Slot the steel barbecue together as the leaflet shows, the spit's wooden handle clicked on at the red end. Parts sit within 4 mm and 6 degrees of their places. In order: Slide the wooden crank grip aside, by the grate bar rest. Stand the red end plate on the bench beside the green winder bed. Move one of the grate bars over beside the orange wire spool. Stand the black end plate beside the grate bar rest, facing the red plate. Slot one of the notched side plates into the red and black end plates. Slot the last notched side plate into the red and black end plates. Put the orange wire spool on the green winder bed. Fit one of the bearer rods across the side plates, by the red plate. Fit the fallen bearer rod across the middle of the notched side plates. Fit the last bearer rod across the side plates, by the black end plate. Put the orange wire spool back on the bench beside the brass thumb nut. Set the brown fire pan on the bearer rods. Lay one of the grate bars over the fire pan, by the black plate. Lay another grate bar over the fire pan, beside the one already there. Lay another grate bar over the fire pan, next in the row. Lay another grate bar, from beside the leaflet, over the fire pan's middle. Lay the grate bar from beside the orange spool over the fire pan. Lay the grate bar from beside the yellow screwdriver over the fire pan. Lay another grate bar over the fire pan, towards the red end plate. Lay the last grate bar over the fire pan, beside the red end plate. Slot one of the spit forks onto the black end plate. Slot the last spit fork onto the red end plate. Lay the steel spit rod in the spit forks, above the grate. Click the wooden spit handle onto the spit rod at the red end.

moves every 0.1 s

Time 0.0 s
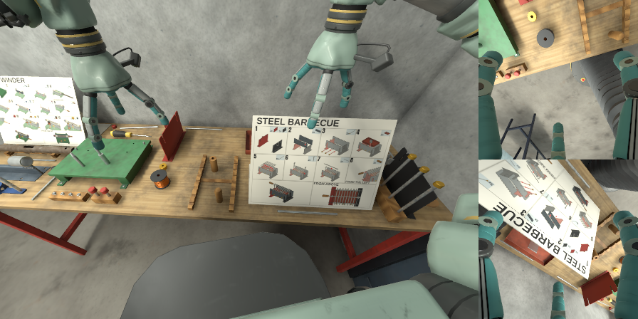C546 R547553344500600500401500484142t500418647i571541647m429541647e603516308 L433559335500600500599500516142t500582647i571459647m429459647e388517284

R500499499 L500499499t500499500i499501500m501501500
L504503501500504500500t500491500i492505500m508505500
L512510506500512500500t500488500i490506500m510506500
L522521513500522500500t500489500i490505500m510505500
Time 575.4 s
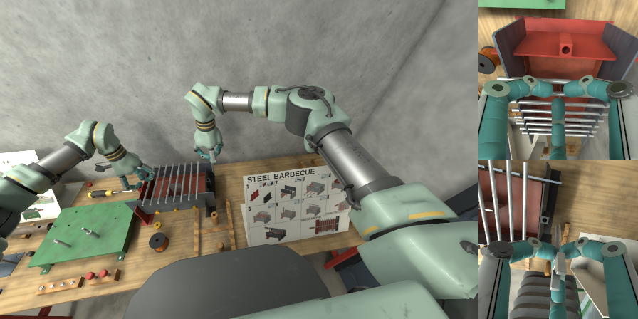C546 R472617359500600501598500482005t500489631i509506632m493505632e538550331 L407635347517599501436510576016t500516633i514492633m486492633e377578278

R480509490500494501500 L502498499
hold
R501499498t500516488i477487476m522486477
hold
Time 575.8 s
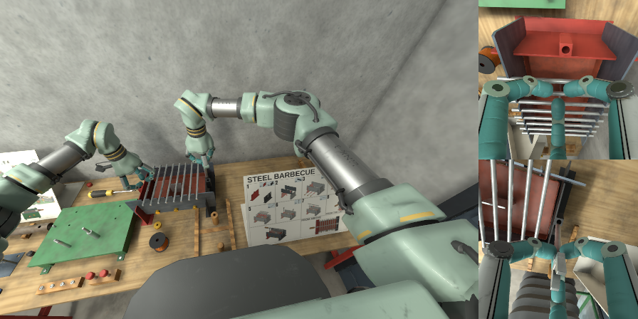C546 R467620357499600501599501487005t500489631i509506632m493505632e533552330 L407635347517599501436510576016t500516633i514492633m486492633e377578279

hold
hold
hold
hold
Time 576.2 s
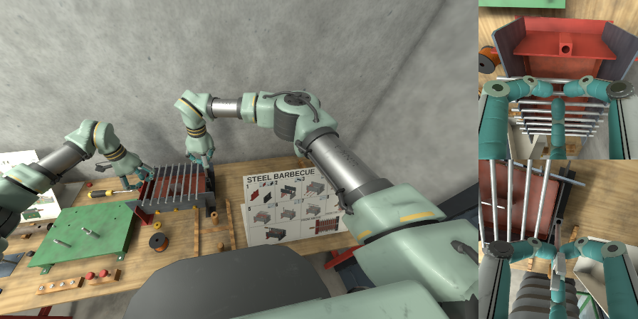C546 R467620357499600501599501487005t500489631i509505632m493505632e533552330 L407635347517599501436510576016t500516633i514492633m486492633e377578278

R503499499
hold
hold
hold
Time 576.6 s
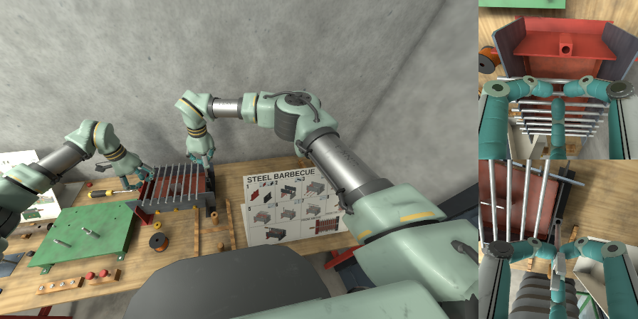C546 R467620357499600501599501487005t500489631i509505632m493505632e533552330 L407635347517599501436510576016t500516633i514492633m486492633e377578278

R501498498
hold
R501502498
R501510498500499499500
R501515498500499498500
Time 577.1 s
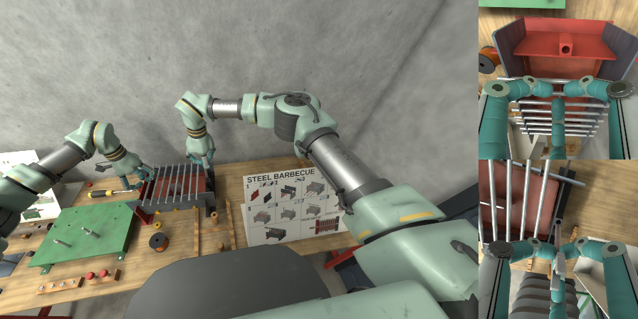C546 R467621357500600500599501487005t500489631i509505632m493505632e533553330 L407635347517599501436510576016t500516633i514492633m486492633e377578278

R501514498
R501510499
R501508499
R502506498
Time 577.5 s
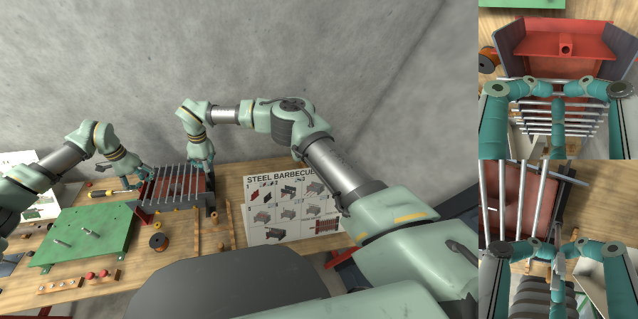C546 R467626357501600500599499488005t500489631i509505632m493505632e531556330 L407635347517599501436510576016t500516633i514492633m486492633e377578278

hold
hold
R501498499
R501498499
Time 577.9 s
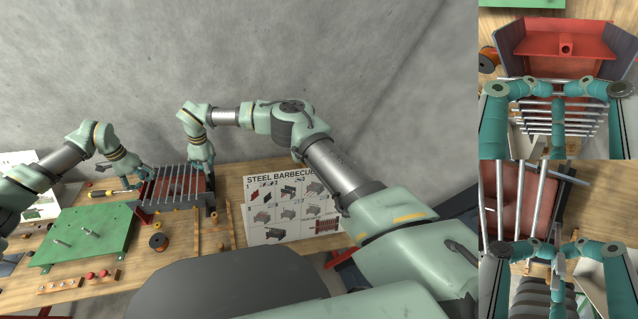C546 R467627357501600500599499488005t500489631i509505632m493505632e531556330 L407635347517599501436510576016t500516633i514492633m486492633e377578278

hold
R502501499
R502508499
R502514499i476488475
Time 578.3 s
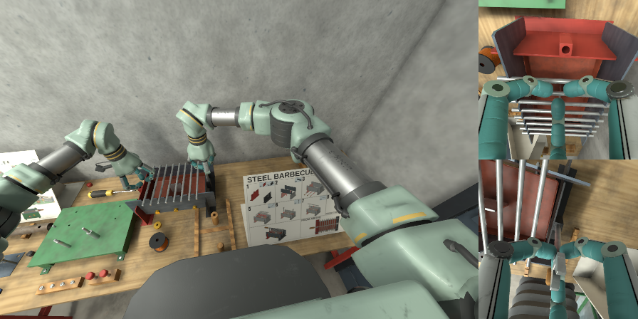C546 R467628357501600500599499488005t500489631i509505632m493505632e531557330 L407635347517599501436510576016t500516633i514492633m486492633e377578278

R501517498
R501515498
R501512498
R502508499
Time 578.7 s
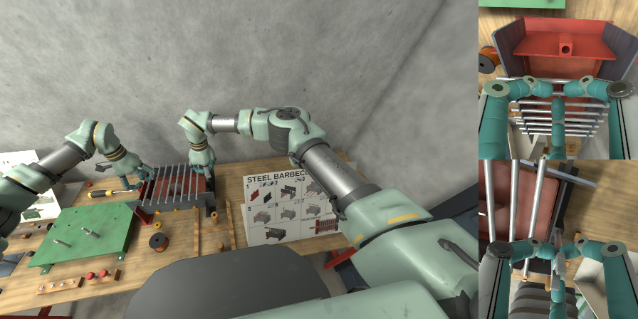C546 R467634357501600500599499488005t500489631i509506632m492505632e531561329 L407635347517599501436510576016t500516633i514492633m486492633e377578278

R502506499
R502505499
hold
hold
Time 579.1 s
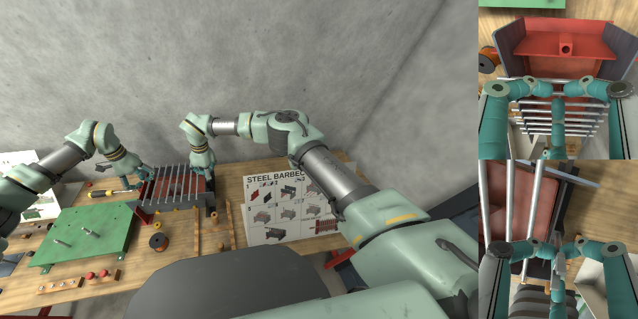C546 R467637357501600500599499488005t500489631i509506632m492505632e530562329 L407635347517599501436510576016t500516633i514492633m486492633e377578278

hold
Rt500512492i481490482m517489484
Rt500504497i493496495m507496495
Rt500499500i501500500m499500500
Rt500498500i502501500m498501500
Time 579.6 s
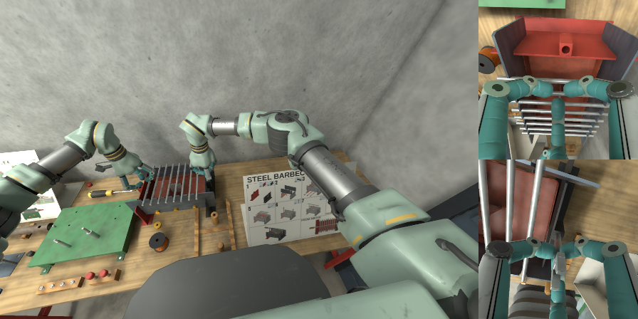C546 R467637357501600500599499488007t500488632i510506632m492505632e530562329 L407635347517599501436510576016t500516633i514492633m486492633e377578278

Rt500497500i503502500m497502500
Rt500496500i503502500m497502500
Rt500488501i510506500m488507500
Ri510506500m488507500
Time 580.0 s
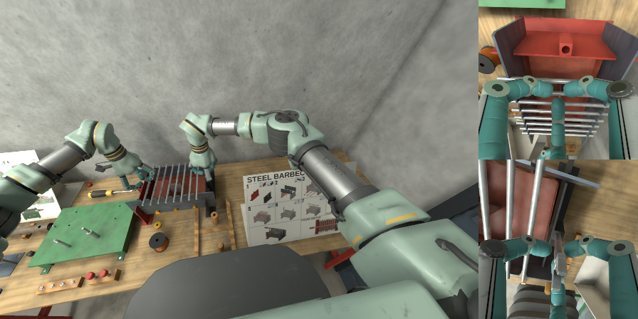C546 R467637357501600500599499488022t500479632i516510632m485509632e530562329 L407635347517599501436510576016t500516633i514492633m486492633e377578278

hold
hold
hold
hold
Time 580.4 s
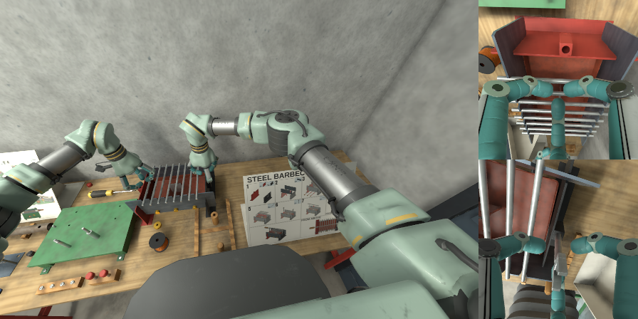C546 R467637357501600500599499488035t500474633i522513632m478513632e530562329 L407635347517599501436510576016t500516633i514492633m486492633e377578278

R501497498
R501491498
R501483498
R502472499
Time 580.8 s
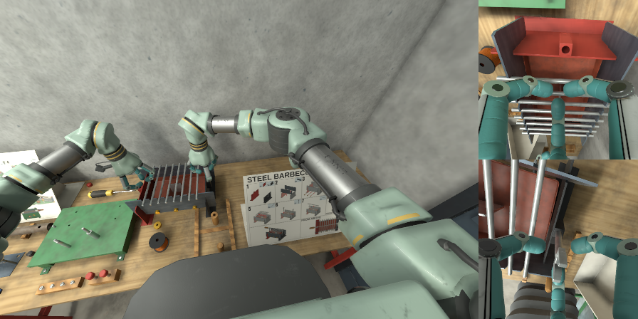C546 R467633357501600500599499488036t500474633i522513632m478513632e531561329 L407635347517599501436510576016t500516633i514492633m486492633e377578278

R503464498
R509459496501503500500
R517458493500507500500
R533462488500515500500
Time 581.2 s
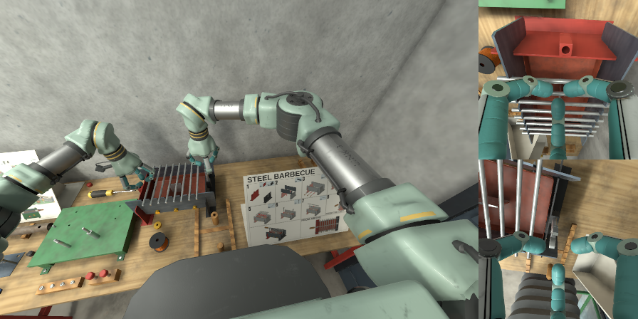C546 R470620356501600501599499483036t500474633i522513632m478513632e535552330 L407635347517599501436510576016t500516633i514492633m486492633e377578278

R547466484500521500500e551483506
R557470481500525500500
R560472481500526500500
R561474484499527500500
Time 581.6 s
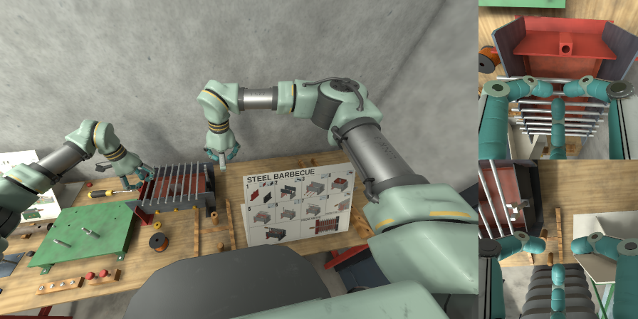C546 R489610350501600501589500455036t500474633i522513632m478513632e554546332 L407635347517599501436510576016t500516633i514492633m486492633e377578278

R562478488499529500500
R564483495499530500500
R566489501500531500500
R567493508500531500500
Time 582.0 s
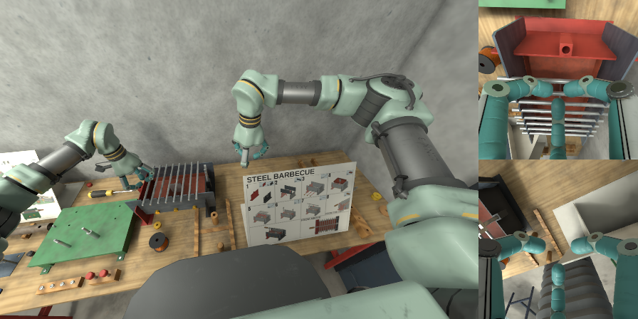C546 R511604348501600501567500426036t500474633i522513632m478513632e576543329 L407635348517599501436510576016t500516633i514492633m486492633e377578279

R567496511500531500500
R566498513499531500500
R566499513500531500500
R566499513500532500500
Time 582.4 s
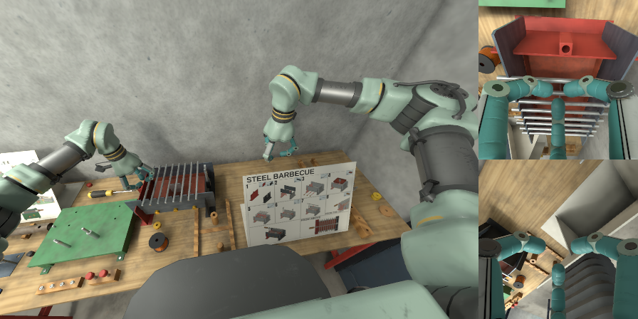C546 R534604353500600500534500406036t500474633i522513632m478513632e595544322 L407635348517599501436510576016t500516633i514492633m486492633e376578278

R566498512500532500500
R565498513500532500500
R565498513500531499500
R565498513500531499500
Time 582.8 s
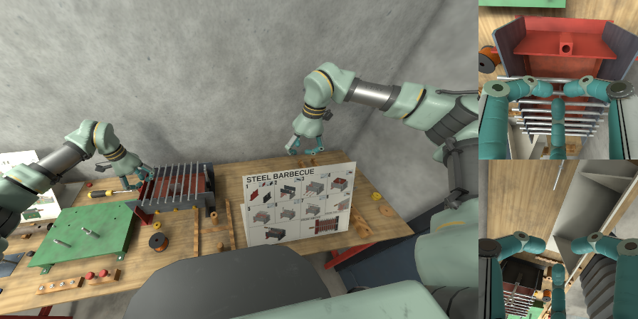C546 R557604358500600500496500400036t500474633i522513632m478513632e609546313 L407635348517599501436510576016t500516633i514492633m486492633e376578279

R565498513500531499500
R565498513500531500500
R565498513500531500500
R565498512500531500500
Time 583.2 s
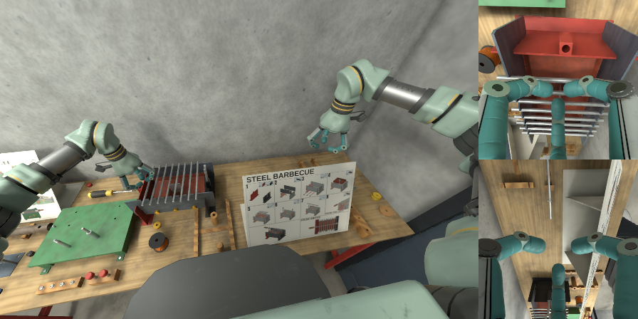C546 R580603363500600499459499409036t500474633i522513632m478513632e618547305 L407635348517599501436510576016t500516633i514492633m486492633e376578279

R565498512501531499500
R565499512501531499500
R564501511501532499500
R559511502500531500500
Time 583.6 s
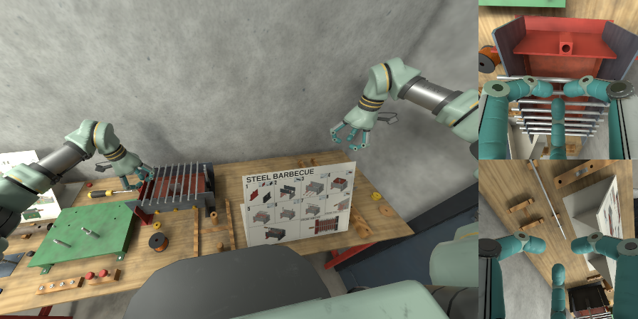C546 R603604367500600499427500431036t500474633i522513632m478513632e622548300 L406635348517599501436510576016t500516633i514492633m486492633e376578279

R553523491500529500500
R540537478500524500500
R528545469501519499500
R517550463501515499500
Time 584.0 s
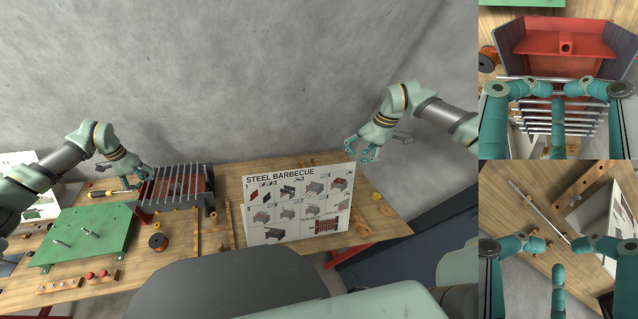C546 R617617360500600499411500455036t500474633i522513632m478513632e628554292 L406635348517599501436510576016t500516633i514492633m486492633e376578279

R513550462501512500500
R509544467500510500500
R506534474500508500500
R503519484
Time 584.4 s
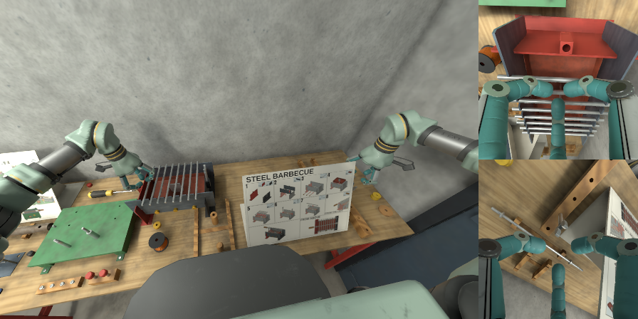C546 R620632350500600500406500466036t500474633i522513632m478513632e634559282 L406635348517599501436510576016t500516633i514492633m486492633e376578279

hold
R499500497
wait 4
R498498499
hold
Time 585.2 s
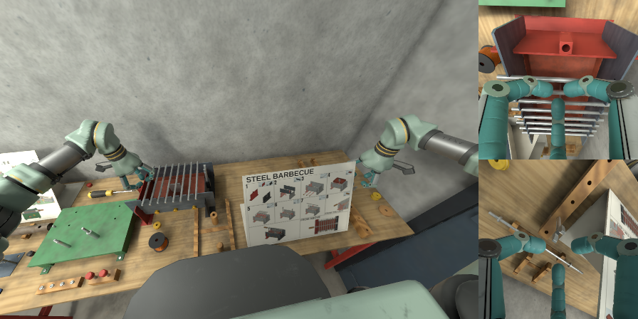C546 R621634349500600500406500467036t500474633i522513632m478513632e635560281 L406635348517599501436510576016t500516633i514492633m486492633e376578279

hold
hold
R499508499
R499519499
R499531499
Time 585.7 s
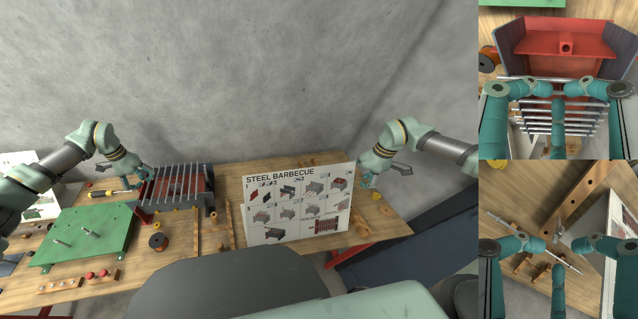C546 R620636349500600500406500467036t500474633i522513632m478513632e635561281 L406635348517599501436510576016t500516633i514492633m486492633e376578279

R499535500
R499537499
R499535499
R499528498
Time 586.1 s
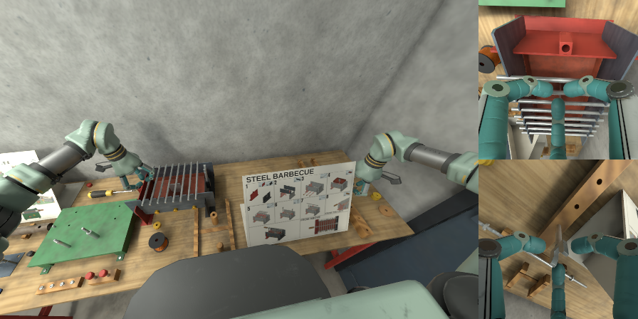C546 R620650349500600499406500467036t500474633i522513632m478513632e633565284 L406635348517599501436510576016t500516633i514492633m486492633e376578279

R499519499
hold
R499502499
hold
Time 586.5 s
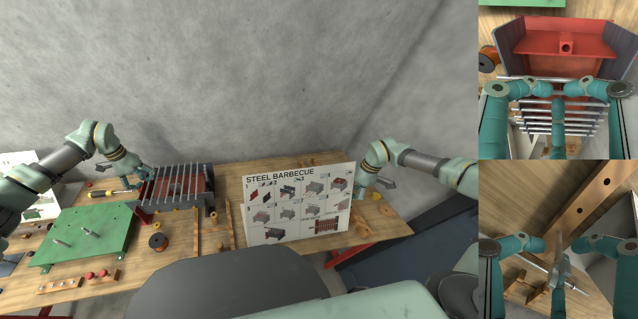C546 R620655349500600500406500467036t500474633i522513632m478513632e632567285 L406635348517599501436510576016t500516633i514492633m486492633e376578279

hold
Rt500506500i496498500m504497500
hold
Ri496498500
Rt500503500i496497500m504498500
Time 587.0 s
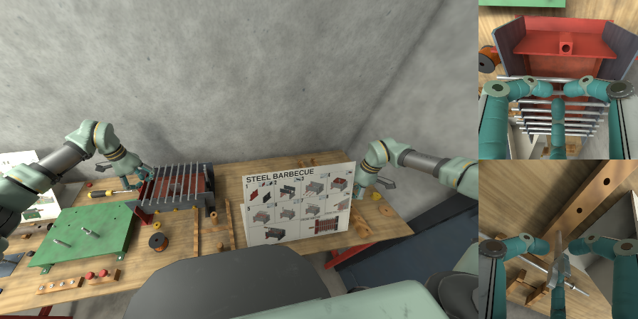C546 R620655349500600500406500467027t500480633i519511632m481511632e632567285 L406635348517599501436510576016t500516633i514492633m486492633e376578279

Rt500503500i496497500m504498500
Rt500503500m504498500
Rt500503500i496498500m504498500
Rt500504500i496498500m504498500
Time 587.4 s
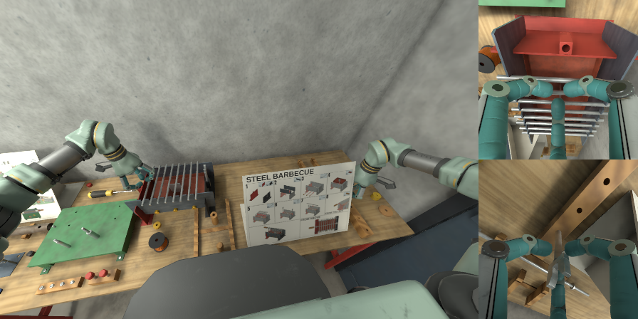C546 R620655349500600500406500467018t500483633i515508632m485508632e632567285 L406635348517599501436510576016t500516633i514492633m486492633e376578279

Rt500504500i496498500m504498500
Rt500504500i496498500m504498500
Rt500504500i496498500m504497500
Rt500505500i496498500m504497500
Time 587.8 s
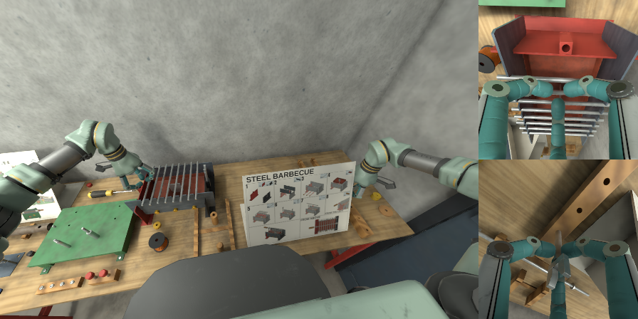C546 R620655349500600500406500467008t500488633i510506633m490506633e632567285 L406635348517599501436510576016t500516633i514492633m486492633e376578279

Rt500500499i500499500m501500500
Rt500506494i491494492m510495492
Rt500513489i482489483m518490483
Rt500518485i477487476m523487476
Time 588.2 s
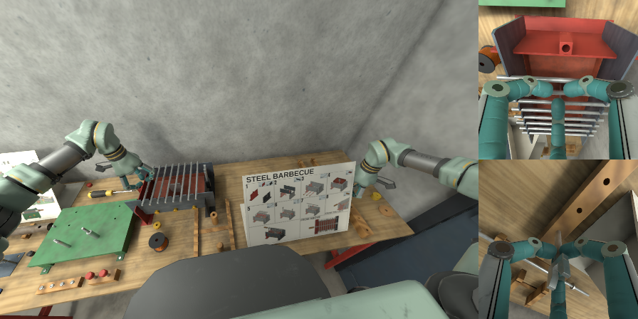C546 R620655349500600500406500467005t500489631i509505632m492505632e632567285 L406635348517599501436510576016t500516633i514492633m486492633e376578279

Ri478488478m521487478
Rt500517487
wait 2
R499494499
R499489499
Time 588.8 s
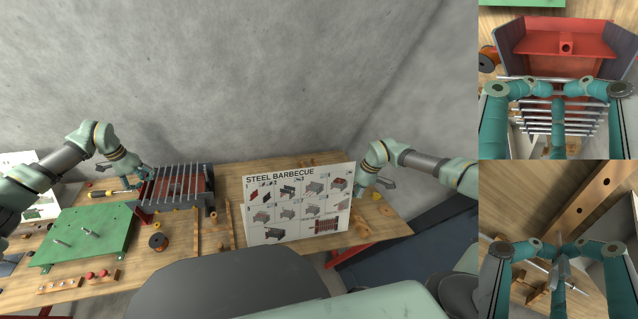C546 R620655349500600500406500467005t500490631i509505632m492505632e632567285 L406635348517599501436510576016t500516633i514492633m486492633e376578279

R499480499
R500473499
R503467499
R506463501
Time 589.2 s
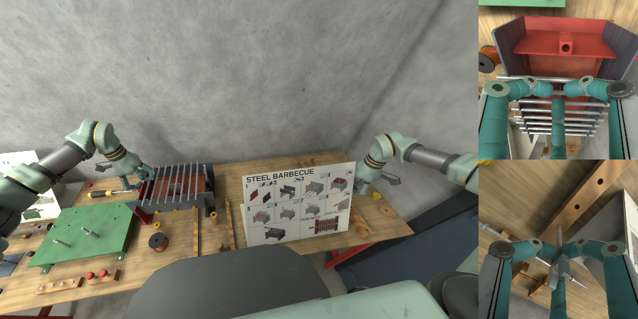C546 R620647349500600500406500467005t500490632i509505632m492505632e633564283 L406635348517599501436510576016t500516633i514492633m486492633e376578279

R509457508
R508452517
R500449526
R489448532
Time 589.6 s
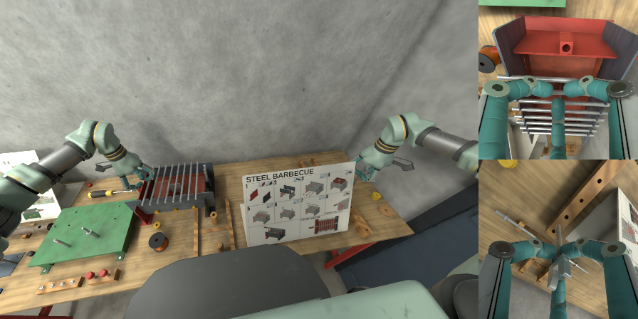C546 R623632354500600500406500467005t500490632i509505632m492505632e633560285 L406635348517599501436510576016t500516633i514492633m486492633e376578279

R480448534500500500500
R474449532e477480535 Le502501502
R464454526
R454461519
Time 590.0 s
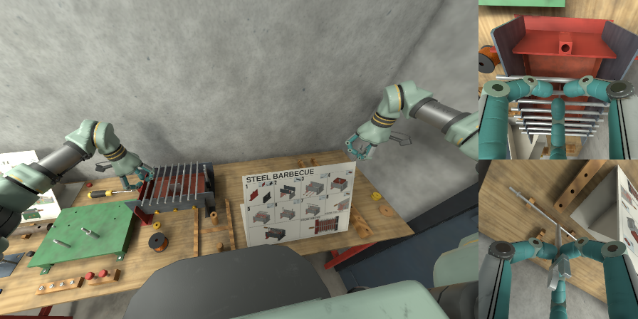C546 R615615366500600500406500467005t500490632i509505632m492505632e626554295 L406635348517599501436510576016t500516633i514492633m486492633e376578279

R445472509
R439482501
R436490494
R437493491
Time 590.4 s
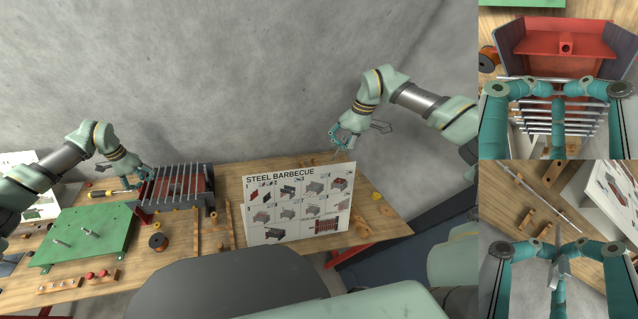C546 R595607368501600500406500467005t500490632i509505632m492505632e621551302 L406635348517599501436510576016t500516633i514492633m486492633e376578279

R445495491
R457497493
R474498495
Ri477487477
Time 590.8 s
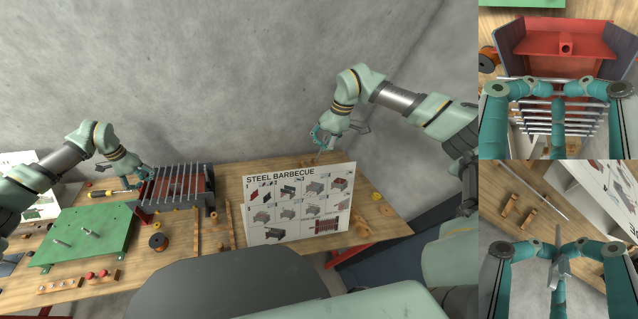C546 R579606366501600500406501467005t500490632i509505632m492505632e617551306 L407635348517599501436510576016t500516633i514492633m486492633e377578279

hold
hold
hold
hold
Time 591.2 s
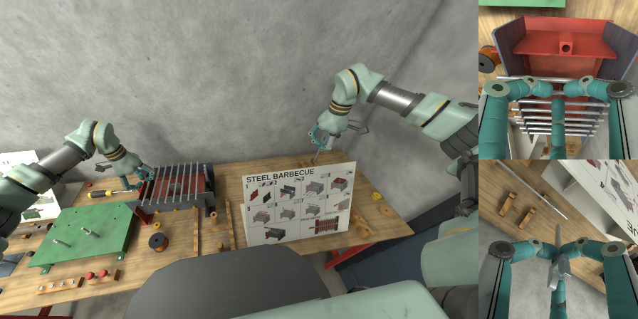C546 R578606366500600500406500467005t500490632i509505632m492505632e616551306 L406635348517599501436510576016t500516633i514492633m486492633e376578279

B499501504
B498503516
B496506533
B494509550
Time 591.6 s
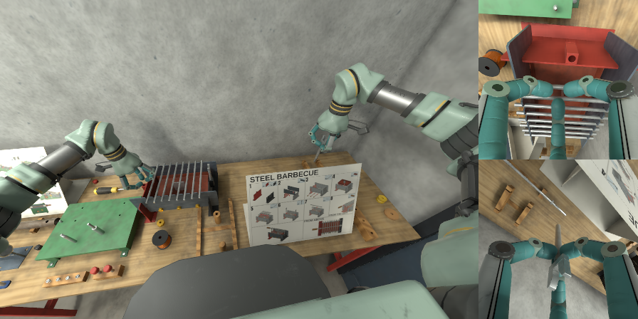C546 R578607366500600500406500467005t500490632i509505632m492505632e615551306 L406635347516599501436510576016t500516633i514492633m486492633e375578278

B491511562
B490513570
B490513573
B490513571
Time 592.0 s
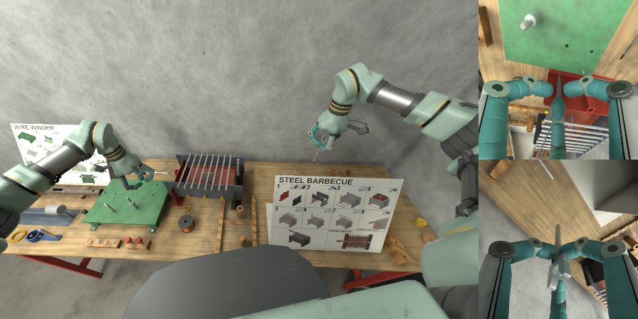C546 R578606366500600500406500467005t500490632i509505632m492505632e617551306 L406635347517599501436510576016t500516633i514492633m486492633e376578278

B491511563
B493509551
B495506536
B498503519
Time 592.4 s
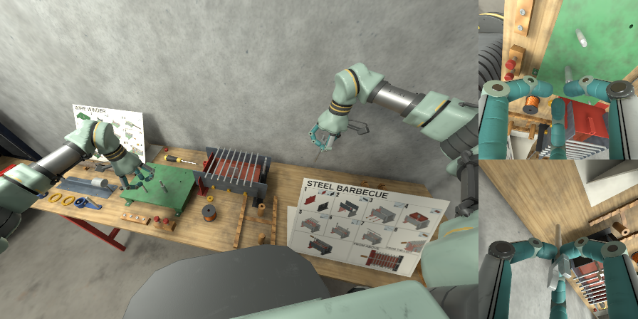C546 R578606366501600500406500467005t500490632i509505632m492505632e617551307 L407635348517599502436510576016t500516633i514492633m486492633e377578279

B500502512
B502503519
B503505537
B504507554
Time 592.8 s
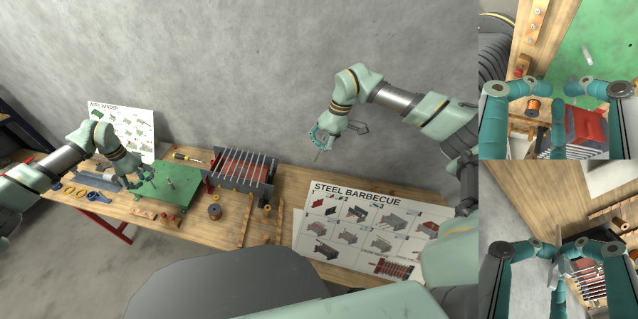C546 R578607366500600500406500467005t500490632i509505632m492505632e615551306 L406634348516599501436510576016t500516633i514492633m486492633e375578279

B504509566
B504511572
B504511573
B504510569
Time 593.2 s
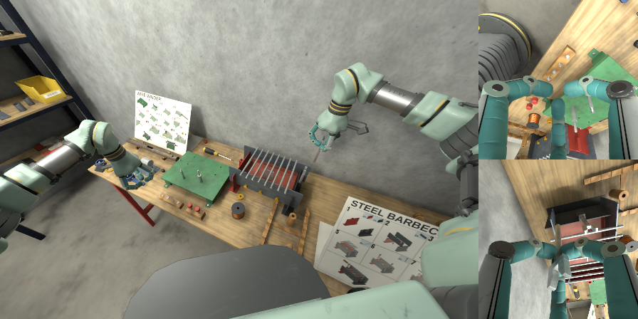C546 R578606366500600500406500467005t500490632i509505632m492505632e617551306 L406635347517599501436510576016t500516633i514492633m486492633e377578278

B504509560
B503507547
B502504530
B501501513
